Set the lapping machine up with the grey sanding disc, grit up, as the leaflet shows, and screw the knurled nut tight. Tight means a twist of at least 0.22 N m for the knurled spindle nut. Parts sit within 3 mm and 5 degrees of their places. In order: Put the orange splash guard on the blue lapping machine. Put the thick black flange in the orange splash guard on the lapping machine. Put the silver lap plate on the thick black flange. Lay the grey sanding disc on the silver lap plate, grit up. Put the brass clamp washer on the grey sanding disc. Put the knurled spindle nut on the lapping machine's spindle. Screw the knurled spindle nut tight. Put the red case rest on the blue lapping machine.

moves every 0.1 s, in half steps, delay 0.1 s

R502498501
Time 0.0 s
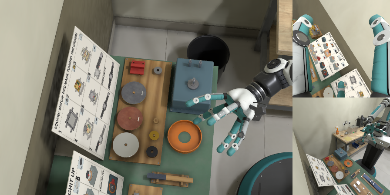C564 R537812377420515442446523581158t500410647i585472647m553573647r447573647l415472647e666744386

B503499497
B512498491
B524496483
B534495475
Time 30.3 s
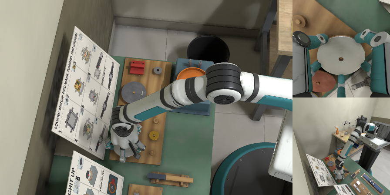C564 R473935412500600500410500544091t500447646i552483646m531543646r468544646l448483646e550804408

R513460509
R526450520
R547444540
R565444553
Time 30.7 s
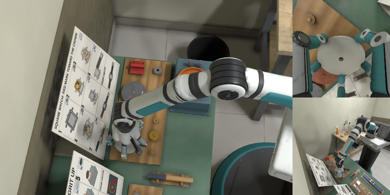C564 R476928414500600500410500544091t500447646i552483646m531543646r468544646l448483646e552797409

R576446563
R577452564
R579456565
R579458565i480508496m487483496r511481496l520509496
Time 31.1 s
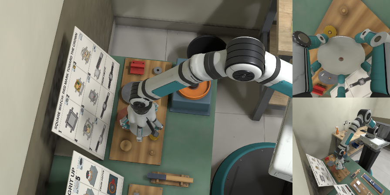C564 R491917427499600500410499544091t500447646i552483646m531543646r468544646l448483646e562781416

R581458566
R580460568
R582464569
R582468569
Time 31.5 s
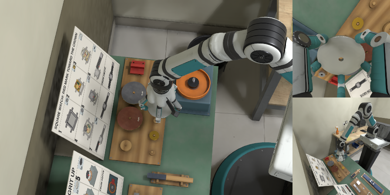C564 R509908442499600500410499544091t500447646i552484646m531544646r468544646l448483646e574769422

R582474569
R584480570
R582490569
R576500563
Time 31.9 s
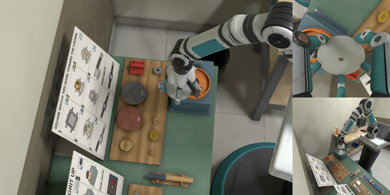C564 R527903457499600500410499544091t500447646i552484646m531544646r468544646l448483646e586762428

R555510546
R534516526i479506496l520510496
R515512510
hold
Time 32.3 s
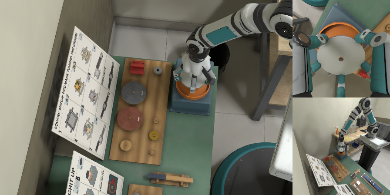C564 R539905467499600500410500544091t500447646i552484646m531544646r468544646l448483646e590761433

hold
hold
hold
R502498501
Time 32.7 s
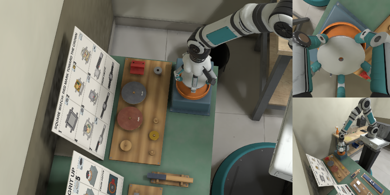C564 R539905468500600500410500544091t500447646i552483646m531544646r468544646l448483646e590761433

R502500501
hold
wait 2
R500500500
R501502498
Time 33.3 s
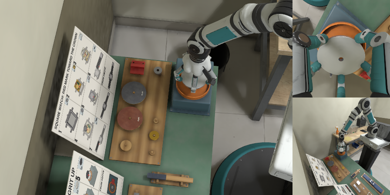C564 R539906468500600500410500544091t500447646i552483646m531544646r468544646l448483646e590761433

R501504498
R503506499
R503508499
R503508499
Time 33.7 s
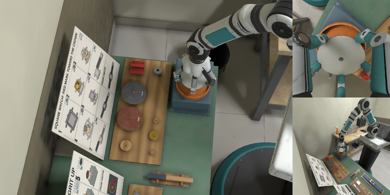C564 R539907467500600500410500544091t500447646i552483646m531544646r468544646l448483646e589762434

R502508501
R502508501
R502508501
R502508501
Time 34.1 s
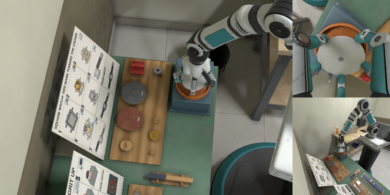C564 R539910467500600500410500544091t500447646i552483646m531544646r468544646l448483646e588763435

R503508499
R503510499
R503510499
R502508501
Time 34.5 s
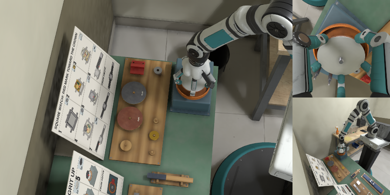C564 R539912467500600500410500544091t500447646i552483646m531544646r468544646l448483646e586765436

R502508501
R502508501i480508496m488482496l520510496
R502506501
hold
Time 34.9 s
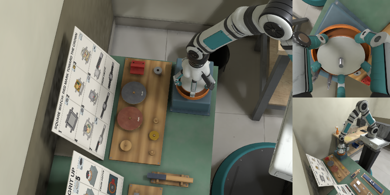C564 R539915467500600500410500544091t500447646i552483646m531543646r468544646l448483646e585766437

hold
R502498501
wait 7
Rt500510499i486505498m491488498r508487498l514508498
Rt500503500i496501500m497496500r502496500l504502500
Rt500499500i501500500m500501500r499500500l499500500
hold
Rt500499500m500501500r500501500
Ri501500500m501500500r500501500l499500500
Rt500497500i503499500m502502500r498503500l497499500
Rt500493500i507498500m505506500r496505500l493498500
Rt500491500i508497500m505507500r495506500l492498500
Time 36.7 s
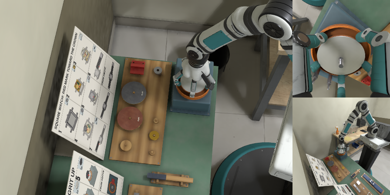C564 R539915467500600500410500544097t500444647i555482646m533545646r467547646l445482646e585766437

Rt500494500i505498500r497504500l495499500
hold
Ri504498500r497503500
R503496499r499501500l497499500
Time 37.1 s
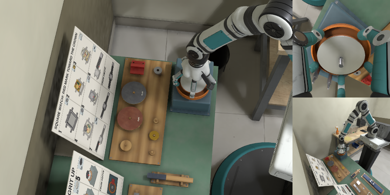C564 R539915467500600500410500544111t500436647i560481646m537551647r463551647l441481646e585766437

R503476499i501500500l496499500
R497454501500498500500i499500500l498499500
R472444502500488500500
R444452500500476500500l501500500
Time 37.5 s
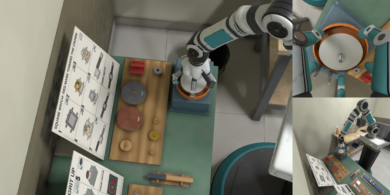C564 R539910467500600500410500544112t500436647i562480646m538552646r462552647l438480647e588763435

R420478499500474500500
R408506500500474500500
R405524501500474500500
R408532500499474502500
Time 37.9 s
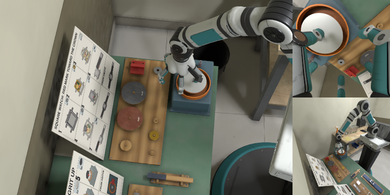C564 R522905467500600500403500526112t500436647i561480646m538552646r462552647l439480646e582767433

R411536499499474502500
R412538500499476502500
R412542500501476503500
R414546501501474503500
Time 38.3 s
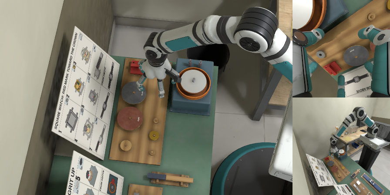C564 R499914468501600500400501504112t500436647i561480646m538552646r462552647l439480646e566785435

R423550501499474502500
R436550501499478502500
R462542501501484503500
R485532499501490503500
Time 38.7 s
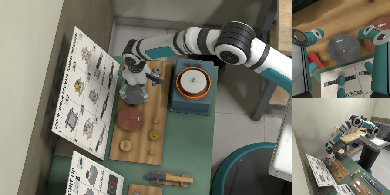C564 R484924468501600499401501488112t500436647i561480646m538552646r462552647l439480646e558799436

R497516501
hold
hold
hold
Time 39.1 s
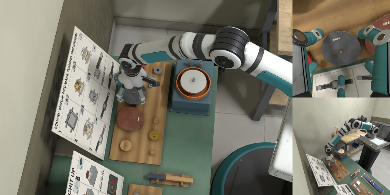C564 R481929468500600500401500483112t500436647i561480646m538552646r462552647l439480646e556804436

hold
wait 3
R504516502
R504536502
R503538499
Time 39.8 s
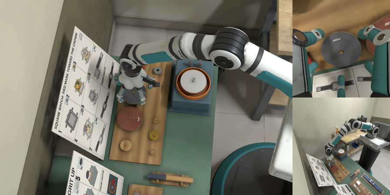C564 R481931468500600500401500483112t500436647i561480646m538552646r462552647l439480646e556805437

R503528499
R503514499
R502502501
R502498501
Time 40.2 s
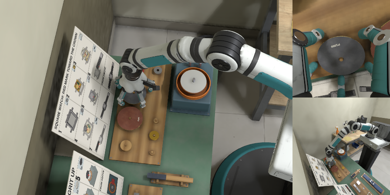C564 R481937468500600500401500483112t500436647i561480646m538552646r462552647l439480646e555809437

hold
Rt500501500i498501500m499498500r501499500l502501500
Rt500504500i495502500m497496500r503496500l505502500
hold
Rt500504500i495502500m497496500r503496500l505501500
Rt500503500i495502500m497496500r503496500l505501500
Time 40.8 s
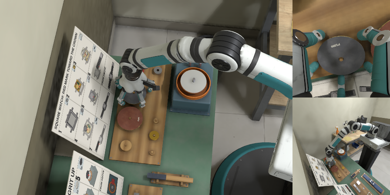C564 R481937468500600500401500483106t500439647i557481646m536549646r464549647l442481646e555810437

Rt500503500i495502500m497496500r503496500l505501500
Rt500504500i495502500m497496500r503496500l505502500
Rt500505500i495502500m497496500r503496500l500501500
Rt500505500i500500501m501500500r500499500
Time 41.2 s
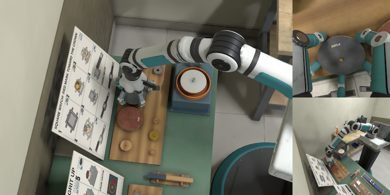C564 R481937468500600500401500483097t500442647i553483646m533546647r467545647l446482647e555810437

Rt500505500i501500500m500501500r500501500
Rt500503500i495502500m497496500r503496500l506502500
Rt500509498i485505497m490486497r510487497l515504498
Rt500515497i476508495m484478495r515478495l523507496
Rt500517496i475509494m484477494r516478494l524509495
Ri477509494m485478494
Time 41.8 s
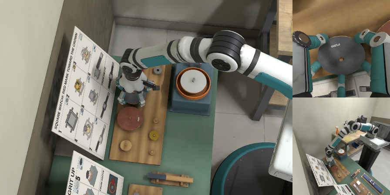C564 R481937468500600500401500483091t500447646i551482646m531544646r468544646l448482646e555810437

Ri477510494
hold
Rl523510494
hold
R502496501
R502486501i477511495m486479495r514478494l522511495
R504472500
R513458500500506500500
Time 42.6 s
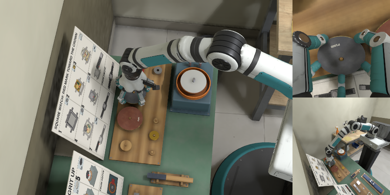C564 R481934468500600500401500483091t500447646i551483646m531544646r469544646l448483646e555807437

R529448501500512500500i477511494m486478494
R553438502500520500500
R576434501500526500500
R588434500500526500500
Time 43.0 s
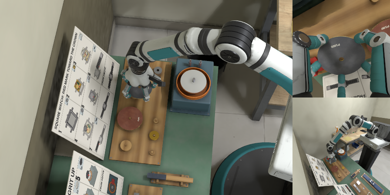C564 R490924468499600500400499495091t500447646i551483646m532544646r469544646l448483646e559796436

R594438501499526497500
R596442502499528497500
R596446502498528499500i478512494r513478494l522512495
R600452502498526499500
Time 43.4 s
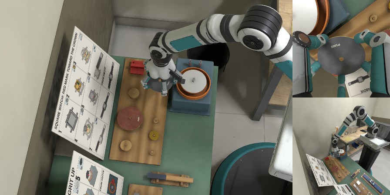C564 R510910468499600500401499516091t500447646i551483646m532544646r469544646l448483646e572777435

R603460501501526498500
R601476500501528498500
R595492499499526497500
R567510501498520499500
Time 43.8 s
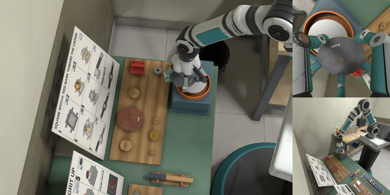C564 R532903468499600500407499536091t500448646i551483646m532544646r468544646l448483646e586763433

R538522501500514500500
R518516500
hold
R503498499
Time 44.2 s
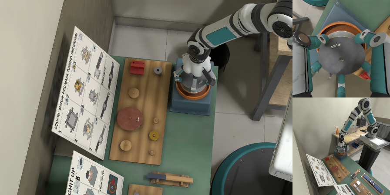C564 R539907468499600500410499544091t500448646i551483646m532544646r468544646l448483646e589762434

Ri478513495l522513495
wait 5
R503500499
R504502497
R504506497
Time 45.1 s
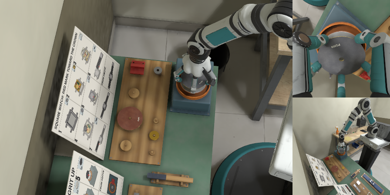C564 R539907467500600500410500544091t500448646i551484647m532545646r468544646l448484646e589762434

R503508499
R502508501
R502508501
R502508501
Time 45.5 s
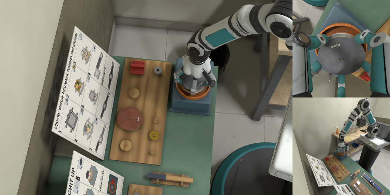C564 R539909467500600500410500544091t500448646i551484647m532545646r468544646l448484646e588763434

R502508501
R503508499
R503508499
R503508499
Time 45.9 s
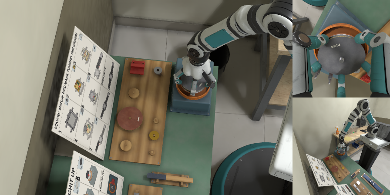C564 R539911467500600500410500544091t500448646i551484647m532545646r468544646l448484646e587764435

R502508501t500515497i478513494l521514494
R502508501
R502508501
R502506501
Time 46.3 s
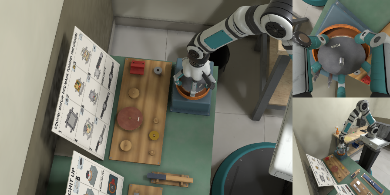C564 R539913467500600500410500544092t500448646i551484646m532545646r468544646l447485646e586765436

hold
Rm486477494r513478495l522509495
Rl523507495
hold
R502498501
hold
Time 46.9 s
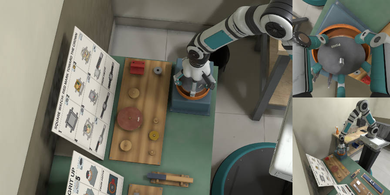C564 R539914467499600500410499544091t500448646i551485646m531545646r468544646l447487646e586765436

Ri478513494m485477494r515478494l523506495
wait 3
Rm486477494r516479494l523505495
hold
R502498501
hold
Rl524504495
hold
Rt500512498i482509496m489481496r513483496l519503497
Rt500505499i493504499m496493499r505494499l507502499
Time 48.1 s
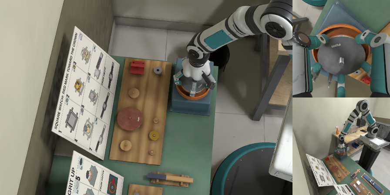C564 R539913467500600500410500544091t500448646i552485646m531545646r468544646l447486646e586765436

Rt500499500i500500501m500500501r500501500l500501500
Ri501500500m500501500l499500500
Rm500501500r500501500
Rt500499500r499500500l499500500
Rt500498500i502500500m501501500r498501500l498499500
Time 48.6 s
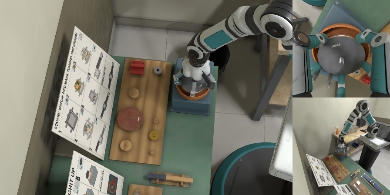C564 R539913467500600500410500544096t500446646i554484647m532547647r467546646l445486646e586765436

Rt500493500i506498500m504504500r496505500l495497500
Rt500490500i510496500m507507500r495508500l492495500
Rt500489500i510495500m508508500r494509500l491494500
Rm505505500r496505500l494496500
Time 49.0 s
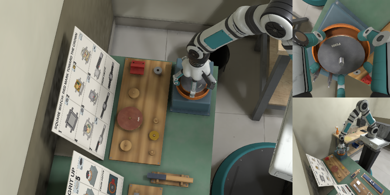C564 R539913467500600500410500544110t500437646i560482647m537552647r463551646l439483646e586765436

Ri503498500
Rl499499500
hold
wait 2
R503478499t500502500i499500500m500499500r501499500l502500500
